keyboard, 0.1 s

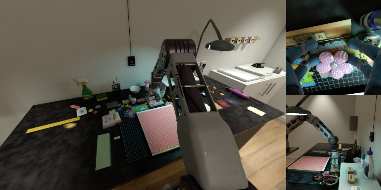R 89 570 750, -5 99 16, 99 2 14, 54, tips 18 -36 140, 18 34 140, -18 36 140, -18 -36 140. Camera 1337, 0 56 83, 100 0 0

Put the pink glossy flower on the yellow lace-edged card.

> r2 z12
